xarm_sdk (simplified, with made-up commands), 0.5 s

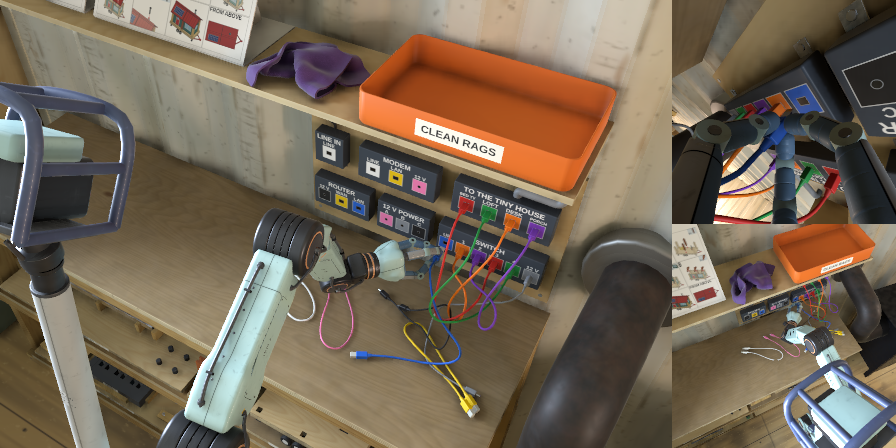R 690 -88 140, 76 -64 -9, 34 27 90, 7, tips 0 -13 146, 8 4 145, -10 7 146. Base. Camera -358 -457 1298, 61 37 -70, 52 -86 0
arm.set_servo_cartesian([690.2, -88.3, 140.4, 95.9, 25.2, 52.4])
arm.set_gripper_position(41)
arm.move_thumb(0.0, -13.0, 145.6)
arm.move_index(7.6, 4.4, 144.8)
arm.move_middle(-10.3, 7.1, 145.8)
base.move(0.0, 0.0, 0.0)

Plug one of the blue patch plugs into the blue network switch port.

arm.set_servo_cartesian([693.6, -88.2, 141.6, 96.0, 25.2, 52.8])
arm.set_gripper_position(0)
arm.move_thumb(0.0, -5.0, 141.6)
arm.move_index(0.6, 0.4, 139.8)
arm.move_middle(-1.3, -0.9, 139.8)
base.move(0.1, 0.0, 0.0)
